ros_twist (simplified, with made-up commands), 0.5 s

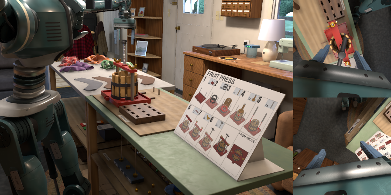R 381 -250 520, 0 0 -100, 0 100 0, 110. L 170 563 330, 3 -22 -97, -99 -14 0, 78. Base. Camera 724 -1062 519, -24 93 -28, 97 26 1

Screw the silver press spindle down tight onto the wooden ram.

right_twist: {linear: {x: 0.000, y: 0.000, z: 0.000}, angular: {x: 0.00, y: 0.00, z: 0.00}}
right_gripper: {position: 0.110}
left_twist: {linear: {x: 0.006, y: 0.018, z: 0.005}, angular: {x: 0.39, y: 0.06, z: 0.02}}
left_gripper: {position: 0.078}
cmd_vel: {linear: {x: 0.000, y: 0.000}, angular: {z: 0.000}}
